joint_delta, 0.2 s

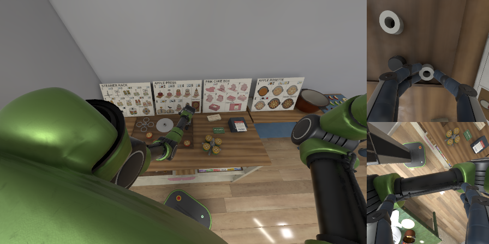R joints -4 76 129 -3 115 2, 274 -202 1500, 0 0 -100, 100 0 0, 126, tips 0 -75 146, 12 74 147, -12 74 147. L joints 11 23 61 -17 -48 -154, 656 352 828, 0 0 -100, 87 49 0, 22, tips 0 19 145, 12 -19 146, -12 -20 146. Torso joints 709. Base. Head 33 54. Camera 97 41 1706, 49 32 -81, 54 -84 0

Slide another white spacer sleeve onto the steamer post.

L500500501500499500484t500490497i500508498m500509498 B500500500
